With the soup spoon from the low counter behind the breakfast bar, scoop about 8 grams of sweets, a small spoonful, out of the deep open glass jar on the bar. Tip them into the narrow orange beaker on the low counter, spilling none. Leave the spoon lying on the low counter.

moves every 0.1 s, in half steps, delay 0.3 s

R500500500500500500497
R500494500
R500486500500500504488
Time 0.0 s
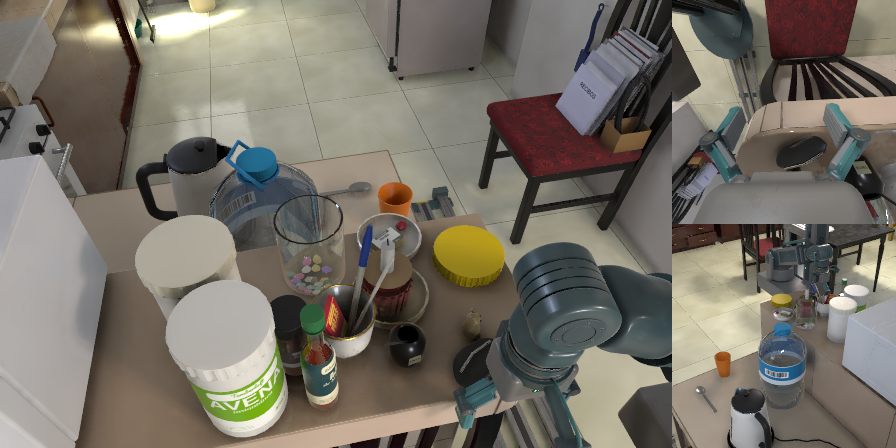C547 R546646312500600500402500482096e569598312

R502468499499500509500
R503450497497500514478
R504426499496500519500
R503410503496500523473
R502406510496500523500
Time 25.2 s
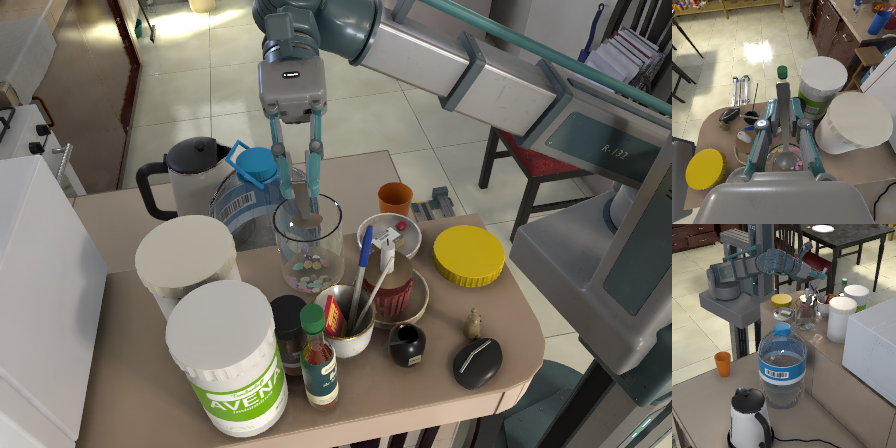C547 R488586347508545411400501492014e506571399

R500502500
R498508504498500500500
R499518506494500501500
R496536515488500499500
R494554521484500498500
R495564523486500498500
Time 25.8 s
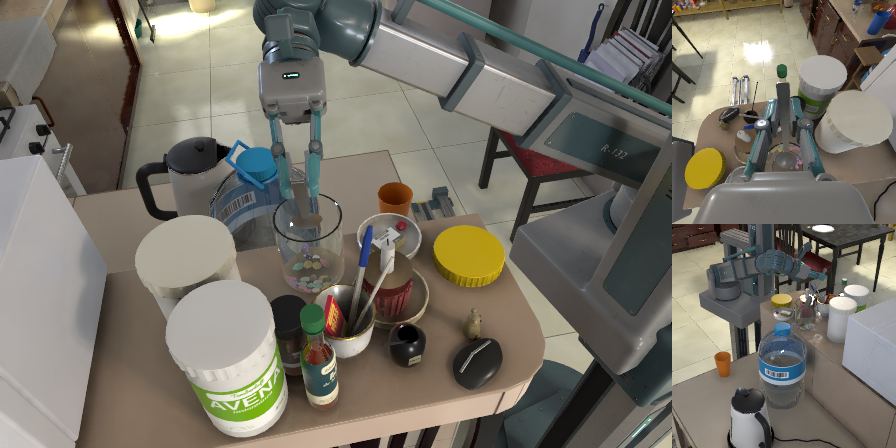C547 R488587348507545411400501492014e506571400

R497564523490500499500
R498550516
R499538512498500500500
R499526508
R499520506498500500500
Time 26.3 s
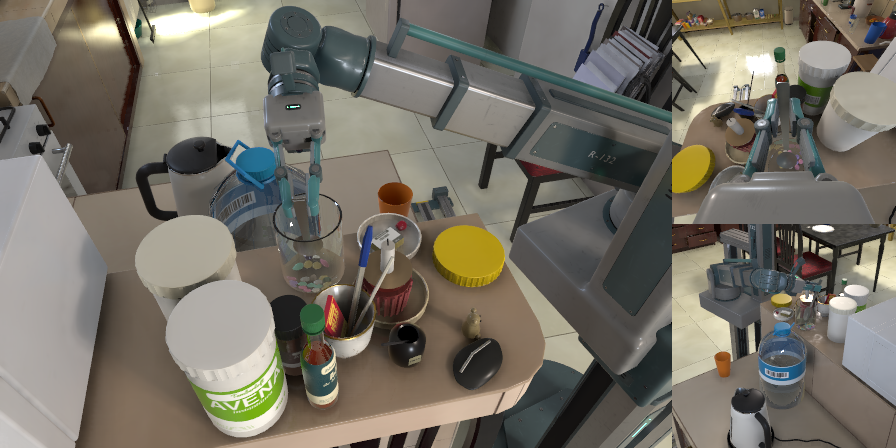C547 R487599352508536407400501492014e506586405

R498516504
R500512504498500500500
R500510502502500500500
R500508500506500499500
R502510498514500500500
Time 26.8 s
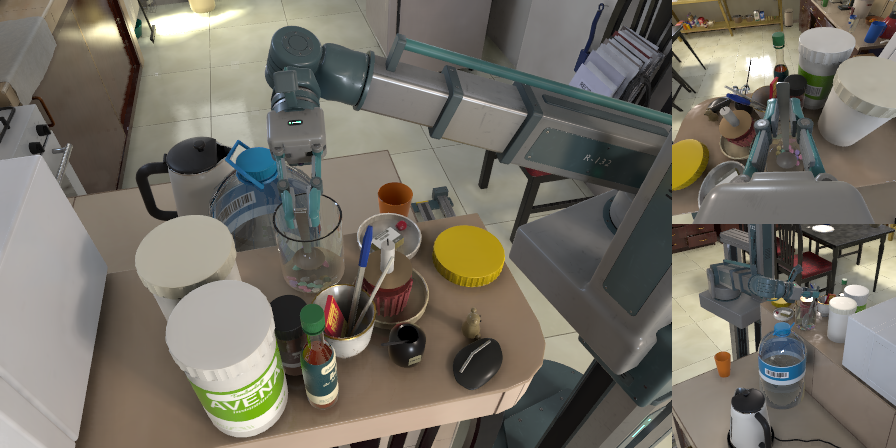C547 R486604354508534406400501492014e506592407

R502510496520500502500
R504510498523500503500
R504508498520500502500
R504508498516500502500
R504504498514500500500
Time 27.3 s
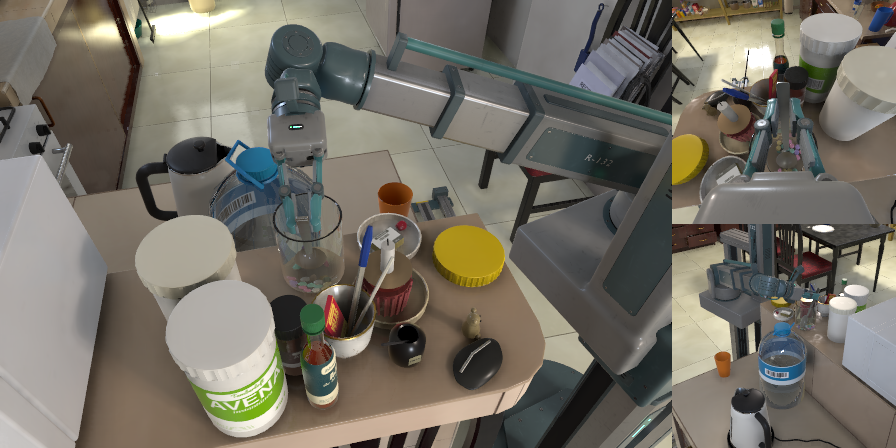C547 R487607354508542410400501492014e506591406

R502500496512500501500
R501494494512500501500
R501486490512500501500
R503482488514500502500
R502480482518500502500
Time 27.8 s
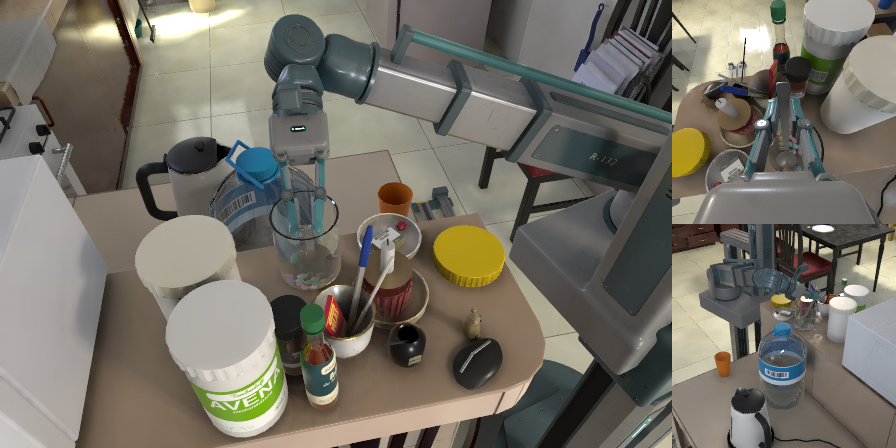C547 R487608353507553415400501492014e507587403

R503480477520500502500
R503482471526500501500
R503484470529500503500
R502488468533500504500
R502492468534500502500
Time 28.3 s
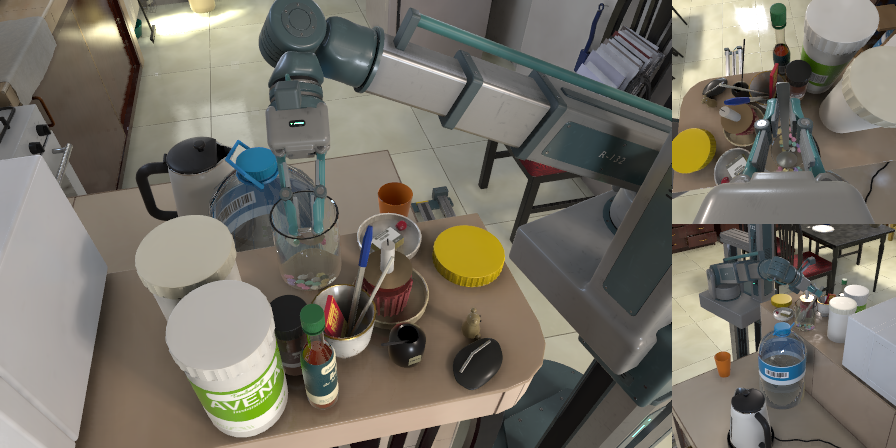C547 R488604349506564423400501492013e507579396

R503496470534500502500
R503500471534500502500
R503506473535500504500
R503508475535500504500
R503512477535500504500
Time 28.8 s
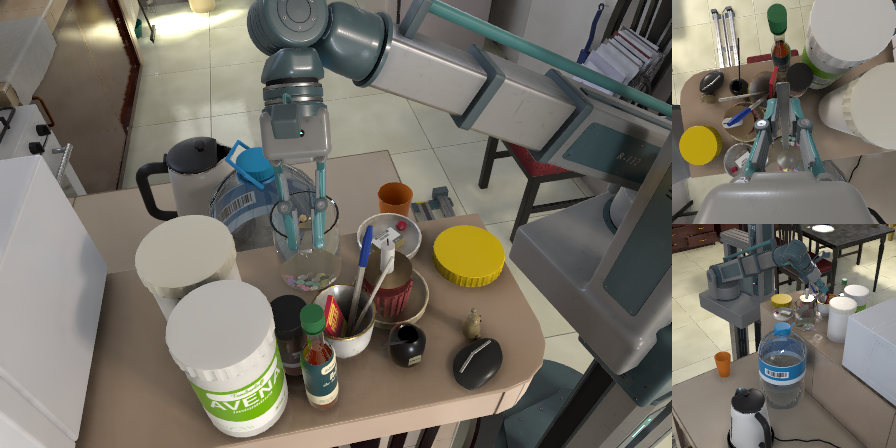C547 R488602342505581442400501492013e507568381

R502512482532500502500
R500510486526500501500
R501508490520500502500
hold
hold
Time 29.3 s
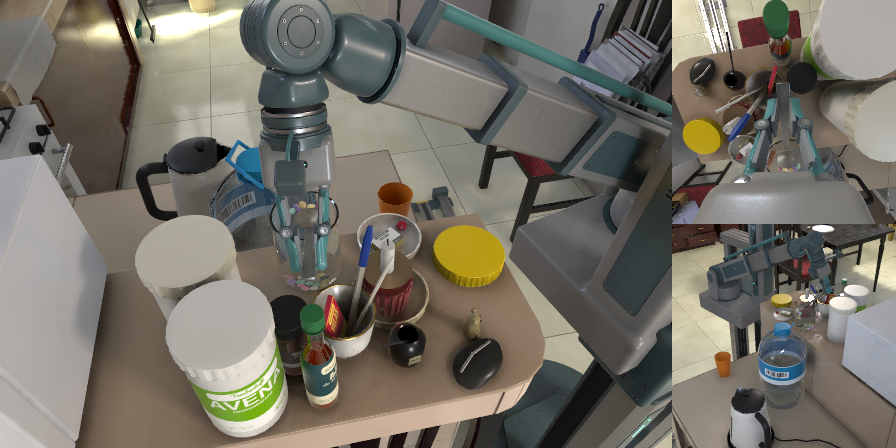C547 R489604337503594465400500492013e508563365

R500500500502500500500
hold
hold
hold
hold
